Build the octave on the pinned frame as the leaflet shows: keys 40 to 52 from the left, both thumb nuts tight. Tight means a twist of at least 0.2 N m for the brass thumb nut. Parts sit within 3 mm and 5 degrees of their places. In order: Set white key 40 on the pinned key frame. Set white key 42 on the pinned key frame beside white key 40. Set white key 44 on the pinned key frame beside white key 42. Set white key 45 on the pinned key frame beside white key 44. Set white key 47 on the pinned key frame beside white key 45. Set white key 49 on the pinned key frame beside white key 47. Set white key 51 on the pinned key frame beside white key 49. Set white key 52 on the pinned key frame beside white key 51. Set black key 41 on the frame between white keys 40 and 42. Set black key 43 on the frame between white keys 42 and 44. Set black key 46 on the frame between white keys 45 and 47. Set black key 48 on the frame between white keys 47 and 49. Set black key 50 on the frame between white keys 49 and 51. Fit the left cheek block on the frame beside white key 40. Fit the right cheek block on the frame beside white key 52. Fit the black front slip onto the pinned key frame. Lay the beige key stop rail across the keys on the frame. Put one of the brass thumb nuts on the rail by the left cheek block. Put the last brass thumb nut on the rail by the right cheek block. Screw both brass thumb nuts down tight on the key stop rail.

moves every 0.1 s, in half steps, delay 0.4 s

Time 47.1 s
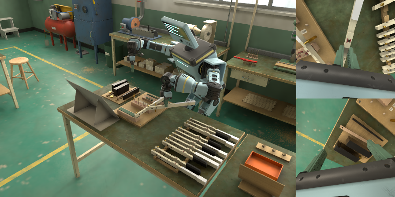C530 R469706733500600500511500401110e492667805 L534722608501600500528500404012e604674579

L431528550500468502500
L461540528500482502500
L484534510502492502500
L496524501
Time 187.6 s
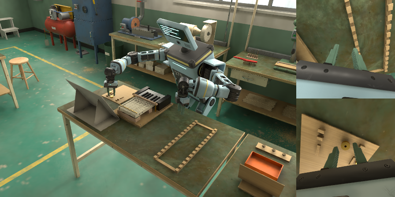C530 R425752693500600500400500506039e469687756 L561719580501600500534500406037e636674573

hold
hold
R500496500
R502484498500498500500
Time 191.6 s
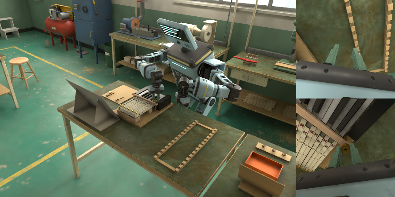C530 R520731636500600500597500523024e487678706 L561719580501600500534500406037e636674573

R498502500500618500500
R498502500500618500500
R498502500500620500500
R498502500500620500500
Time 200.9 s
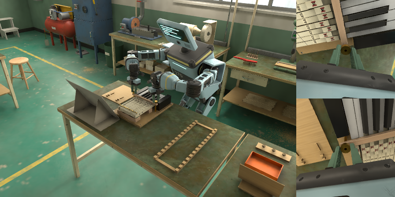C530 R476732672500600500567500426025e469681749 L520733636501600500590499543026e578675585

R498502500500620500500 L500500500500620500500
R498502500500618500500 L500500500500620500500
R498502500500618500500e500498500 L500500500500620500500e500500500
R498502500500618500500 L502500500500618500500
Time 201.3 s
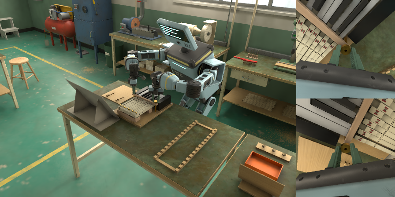C530 R476732673500600500486500401025e469681749 L520733636501600500596499473026e578676585

R498502500502620500500 L502500500500618500500
R498502500502620500500 L502498498500620500500e500500500
R498502500500620500500 L502498498500620500500
R498502500500620502500 L502498498500618500500
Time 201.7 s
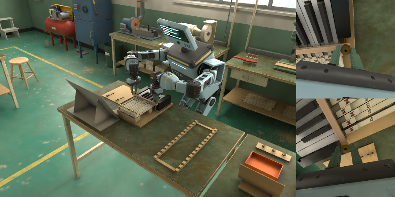C530 R476732673501600500421500439025e469682750 L520733636501600500550500414026e577676585

R498502500500618500500e500498500 L502498498498618500500e500498500
R498500500500618500500 L500498498498620500500
R498500500502620500500 L500498498498620500500
R498500500500620500500 L501498496498618500500e500496500
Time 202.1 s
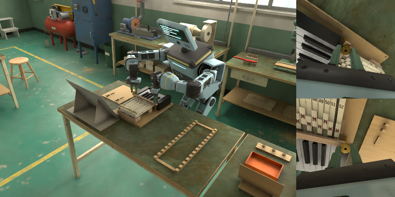C530 R476732673501600500402500522025e469682749 L520733636500600500465500406026e577676585

R498500500500618502500 L501498496498618500500
R498500500502618502500 L501498496498618500500
R498500500502620500500 L499498496500620500500e500498500
R498500500500620500500 L498498498500620500500
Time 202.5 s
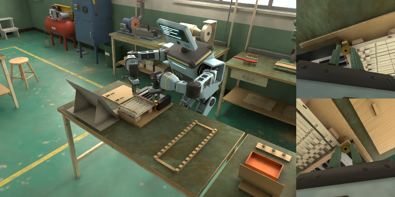C530 R476732673501600500465500594025e469683749 L520733636501600500402501478026e577677585

R498500500500618500500e500498500 L498498498498618502500
R498500500500584500500 L498498498500618502500
R498500500500538500500 L498498498500618500500e500498500
L498498498500620500500
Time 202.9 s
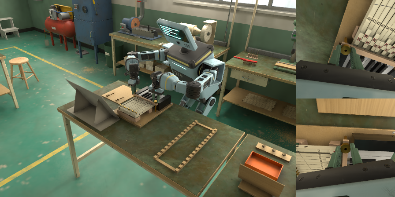C530 R476732672500600500550500587025e469684749 L520733636501600500421501561026e577677585

L498498498500618500500
L498498500500584500500e500496500
L498498500500536500500
hold
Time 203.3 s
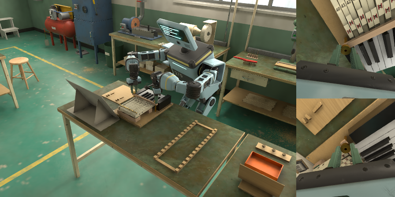C530 R476732672500600500590500543025e469684749 L520733636501600500496500600026e577677585

hold
R498500500500450500510 L498498500500452500510
R498500500500400500508 L498498500500402500507
R500500500500380500500 L498498500500380500500e500496500
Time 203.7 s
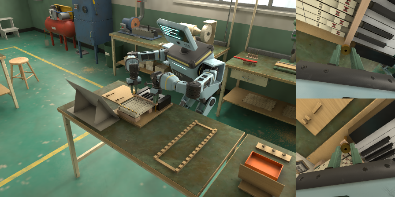C530 R476732672500600500590500543025e469684749 L520733636501600500553500585026e577677585

R502500500500380500500 L502500500500380500500
R502500500500380500500 L502500500500380500500
R500500500500380500500 L500502500500380500500e500498500
R498500500500380500500 L500502500500380500500
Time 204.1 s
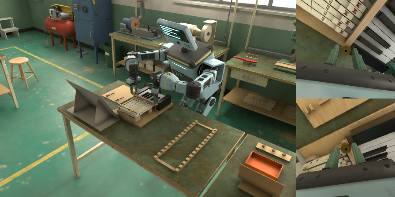C530 R475732672500600500570500571033e469684749 L520733636501600500522500598035e577677585

R500500500500380500500e500490500 L500500500500382500500
R500500500500380500500 L500500500500382500500
R500500500498380500500 L500500500500380500500
R500502500500382500500 L500500500500380500500e498496502
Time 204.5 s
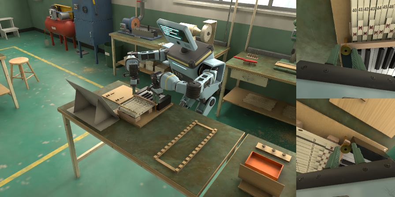C530 R476732673500600500500500600033e469683749 L520733636501600500447500585033e578677585

R500500500500380500500 L500500500500380500500
R500498500500380500500 L500500500500380500500
R500500500500380500500 L502500500500380500500e500498500
R500500500500380500500 L500498500500380500500
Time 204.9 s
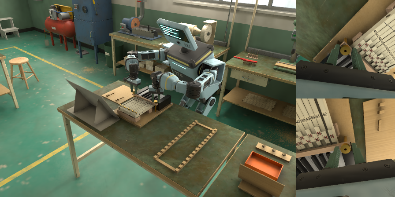C530 R476732673500600500416500554033e469682749 L520733636500600500400500502033e578677585

R500500500500380500500 L500500500500380500500e500494500
R500500500500380500500 L500502500502380500500
R500500500500382500500e500492502 L500500500502382500500
R500500500500382498500 L500500500500382500500
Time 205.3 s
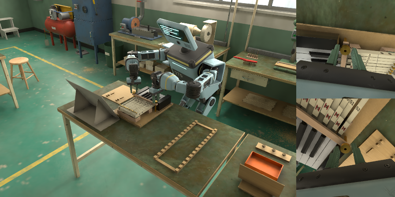C530 R476732673500600501402500480033e469682749 L520733636501600499428500431033e577676585

R500498500500380498500 L500500500500380500500e498494502
R500500500500380500500 L500500500500380500500
R500500500500380500500 L500498500500380500500
R500500500500380500500 L500500500500380500500e500498500
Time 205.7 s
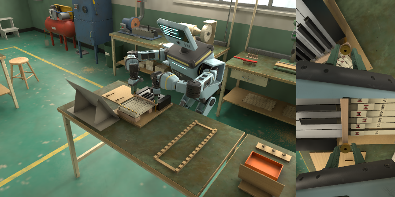C530 R476732673500600500454500411033e469681749 L520733636501600500508500400033e578676585

R500500500500380500500 L500500500500380500500
R500500500500380500500e500492500 L500500500500380500500
R500500500500388500467 L500500500500388500467
R500500500500430500500 L500500500500430500500
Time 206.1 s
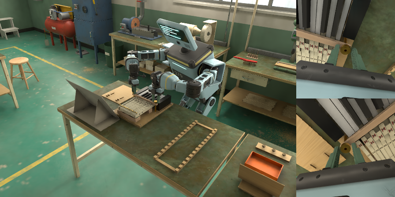C530 R476732673500600500549500413033e469681749 L520733636501600500588499452033e577676585

R500502500500474500500 L500500500500474500500
hold
hold
hold
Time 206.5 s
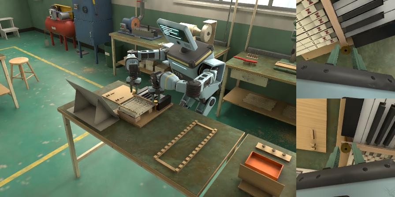C530 R476732672500600500598500481027e469680749 L520733636501600500593499536029e577675585

R498502500500550500500 L498500500500550500500e500494500
R498502500500600500500 L498500500500600500500
R498502500500620500500 L500500500500618500500
R500502500500620500500 L500500500500618500500e500500500
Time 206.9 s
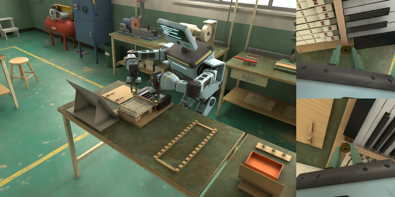C530 R476732672500600500600500493026e469680749 L520733636501600500588499547026e577675585

R500500500500620500500 L500500500500620500500
R500500500500620500500e500498500 L500500500500620500500
R500500500500620500500 L500500500500620500500
R500500500500622500500 L500500500500620500500e500500500
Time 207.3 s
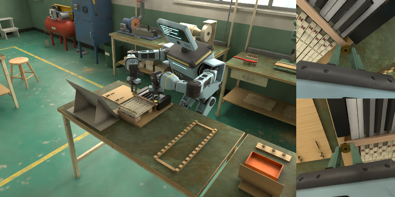C530 R476732672500600500573500431026e469681749 L520733636501600500598499480026e577675585

R500500500500622500500 L500500500500620500500
R500500500500620500500 L502500500500620500500
R500500500500620500500 L502500498500620500500e500498500
R500500498500620500500e500498500 L502500498500620500500
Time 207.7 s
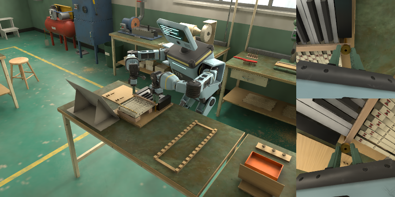C530 R476732673500600500492500400026e469681749 L520733636501600500547499412026e577676585

R498500498500620500500 L502500498500620500500
R498500498500620500500 L500500498500620500500
R498500498500622500500 L500500498498620500500
R498500498500622500500 L500500498498620500500e500496500
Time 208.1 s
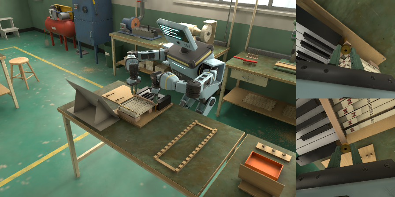C530 R476732673500600500418500443026e469682749 L520733636500600500461500408026e577676585

R498500498500620500500 L500500498498620500500
R498500498500620500500 L501500496500620500500
R498500498500620500500e500498500 L501500496500620500500
R498500500500620500500 L498500498498620500500
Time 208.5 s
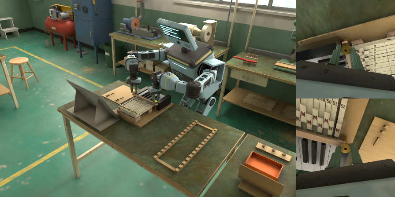C530 R476732673500600500402500518026e469682749 L520733636500600500408500462026e577677585

R498500500500622500500 L498500498498620500500e498494502
R498500500500622500500 L498500498500620500500
R498500500500620500500 L498498498500620500500
R498500500500620500500 L498498498500620500500e498498502
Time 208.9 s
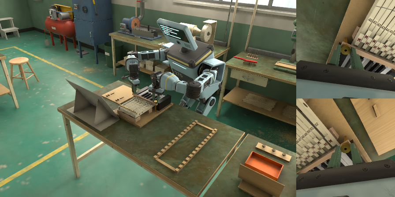C530 R476732673500600500462500592026e469683749 L520733636501600500418500557026e578677585

R498500500500620500500 L498498498500620500500
R498500500500612500500e500500502 L498498498500612500500
R498500500500572500500 L498498500500570502500
L498498500500526502500
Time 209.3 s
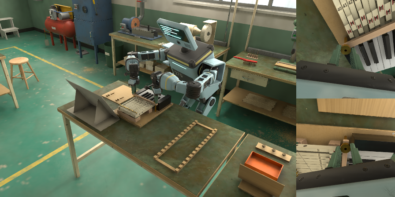C530 R476732672500600500538500593026e469683749 L520733636501600500482500598026e578677585

R498500500500504500500
hold
R498500500500492500510 L498498500500492500510
R498500500500450500507 L498498500500450500507
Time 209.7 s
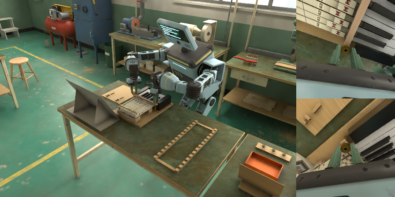C530 R476732672500600500591500541026e469684749 L520733636501600500554500584026e578677585

R500500500500406500500 L498498500500406500500e500494500
R500500500500384500500 L500502500500384500500
R500500500500380500500 L500500500500380500500
R500500500500380500500 L502500500500380500500e500498500
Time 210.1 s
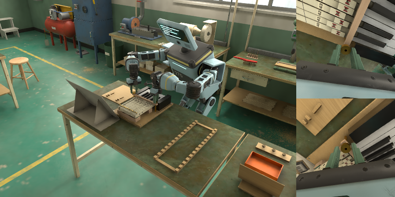C530 R476732672500600500591500542032e469684749 L520733636501600500553500585027e578677585

R500500500500380500500 L500500500500382500500
R500500500500380500500e499492504 L500500500500382500500
R500500500500380500500 L500500500500380500500
R500500500500382500500 L500500500500380500500e498494502
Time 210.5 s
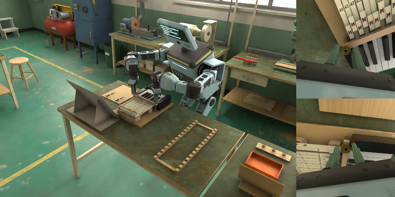C530 R475732672501600500535500594033e469684749 L520733636501600500478500598033e577677585

R500502500500382500500 L500502500500380500500
R500500500498380500500 L500500500500380500500
R500498500498380500500 L502500500500380500500e500498500
R500500500500380500500 L500500500500380500500
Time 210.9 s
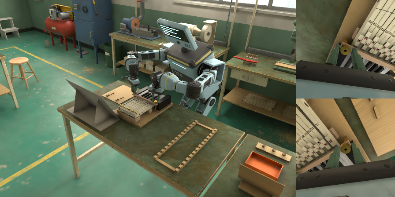C530 R475732672500600501440500580033e469682749 L520733636500600500406500535033e578677585

R500500500500380500500e500490500 L500500500500380500500
R500500500500380500500 L500500500500380500500
R500500500500380500500 L500500500500380500500e500496500
R500502500500380500500 L500500500502382500500
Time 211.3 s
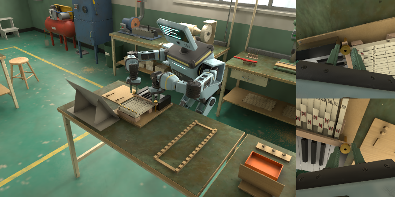C530 R475732672500600500400500505033e469682749 L520733636500600500414500449033e578676585

R500500500500382500500 L500498500502382500500
R500500500500382500500 L500500500500380500500e500496500
R500500500500380500500 L500500500500380500500
R500500500500380500500 L500500500500380500500
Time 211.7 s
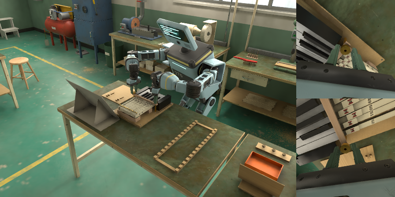C530 R476733672500600501433501425033e469681749 L520733636501600499485499401033e577676585

R500500500500380500500 L500502500500380500500e500496500
R500500500500380500500 L500500500500380500500
R500500502500380500500e500492502 L500498500500380500500
R500500500500380500500 L500500500500380500500
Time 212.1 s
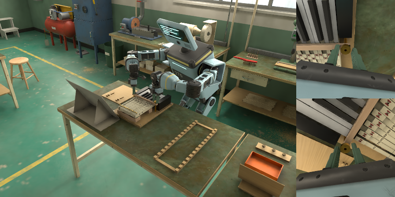C530 R476733672500600500515500401033e469681749 L520732636501600500567499426033e577675585

R500500500500388500467 L500500500500390500467e500496500
R500502500500430500500 L500502500500430500500
R498500502500474500500 L500500500500474502500
hold
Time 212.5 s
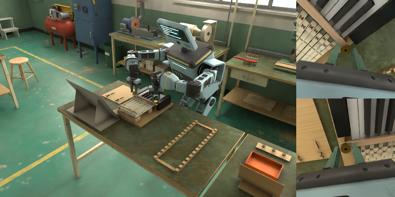C530 R475733673500600500586500450033e469681749 L520732636501600500600499505033e577675585

hold
L500500500500500500500
hold
hold
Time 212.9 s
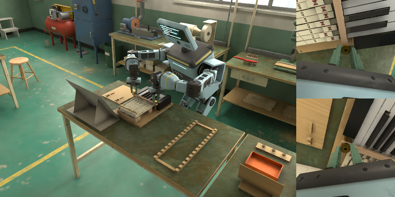C530 R476733672500600500600500491026e469680749 L520733636501600500589500546025e577675585

R498500502502552500500 L500500500500550500500
R498500502502600500500 L500500500500600500500
R500500502500620500500 L500500500500618500500e500500500
R500500500500622500500 L500500500500618500500
R500500500500622500500e500498500 L500500500500620500500
R500500500500622500500 L500500500500620500500
R500500500500620500500 L500500500500620500500e500498500
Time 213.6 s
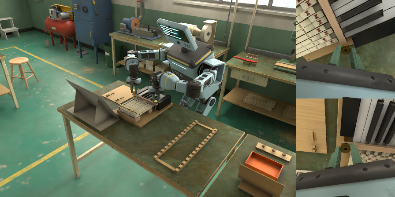C530 R476733672500600500590500457026e469681749 L520733636501600500599499512025e578676585

R500500500500620500500 L500500500500620500500
R500500500500620500500 L500500500500620500500
R500500500500620500500 L502500500500620500500e500500500
R500500500500620500500 L502500498500620500500
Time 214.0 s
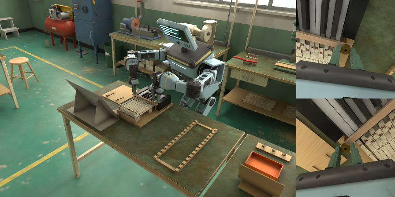C530 R476733672500600500523500403026e469681749 L520733636501600500572499431025e578676585

R500500498500620500500e500496500 L502500498500620500500
R500500498500620500500 L502500498498620500500
R498500498500620500500 L500500498498620500500
R498500498500620500500 L500500498498620500500e498496502
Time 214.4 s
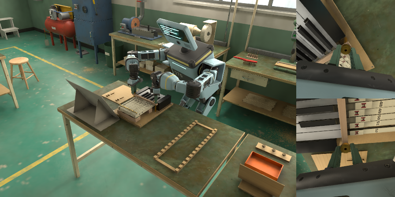C530 R476733673500600500439500421026e469682749 L520733636500600500492500400025e577676585

R498500498500620500500 L500500498500618500500
R498500498500620500500 L500500498500620500500
R498500498500620500500 L501498496498620500500e500498500
R498500498500620500500 L501498496498620500500
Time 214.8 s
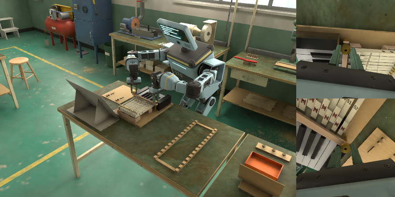C530 R476733673500600500400500497026e469682749 L520733636501600500418500443025e577677585

R498500498500620500500e500498500 L498498498500620500500
R496500499500620500500 L498498498500620500500
R496500499500620500500 L498498498500620500500e500496500
R496500499500622500500 L498498498500620502500
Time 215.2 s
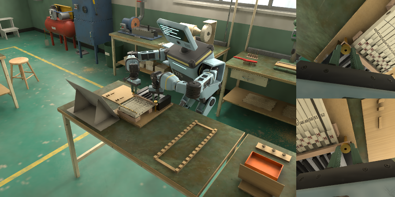C530 R476733673500600501434500575026e469683749 L520733636501600500404501527025e577677585

R496500499500622500500 L498498498500618502500
R498500500500620500500 L498498498500620500500e498496502
R498498500502612500500 L498498498500612500500
R498498500502572500500 L498498500500570500500
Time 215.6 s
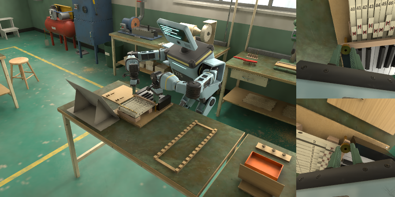C530 R476733673501600500506500600026e469683749 L520733636501600500451500587025e577677585

L498498500500526500500
R498498502500504500500
hold
R498498502500492500510 L498498500500490502510
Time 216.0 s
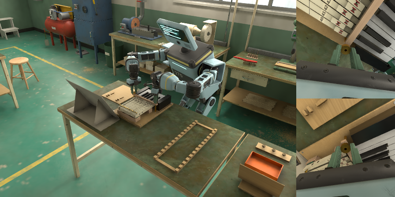C530 R476733672500600500586500551026e469685749 L520733636501600500544500590025e577677585

R498498502500450500507e498488498 L498498500500450502508
R498498502500406500500 L500500500500406500500e500496500
R498498502500384500500 L500500500500384498500
R498498500500378500500 L500500500500382500500
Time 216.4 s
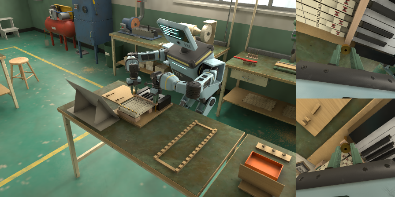C530 R476733672500600500592500540026e469685749 L520733636501600500555500584025e577677585

R500500500500378500500 L500502502500382500500e500498500
R500500500500380500500 L500500500500380500500
R500500500500380500500 L500500500500380500500
R500502500500380500500 L500502500500380500500e498498502
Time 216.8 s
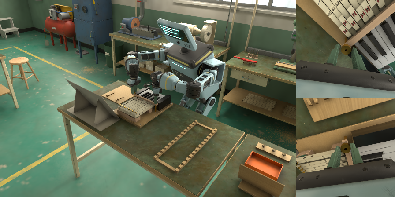C530 R476733672501600500565499576027e469683749 L520733635501600500511500599033e577677585

R500500500500380500500 L500500500500380500500
R500500500500382500500 L500500500500380500500
R500500500498380500500 L502500500500380500500e500498500
R500500500498380500500 L500500500500380500500
